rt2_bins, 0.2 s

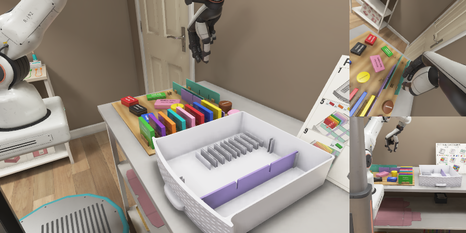R 714 -110 215, 10 -9 -99, 7 99 -8, 13, tips 21 49 177, 34 84 178, 9 84 178, -14 57 94, -30 55 85. Base. Camera 214 -832 406, 40 80 -45, 88 -47 -5

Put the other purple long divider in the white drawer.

0 125 123 117 131 128 95 231 128 128 128 128 128 128 128 128 128 128 128 128 128 128 128 128 128 128
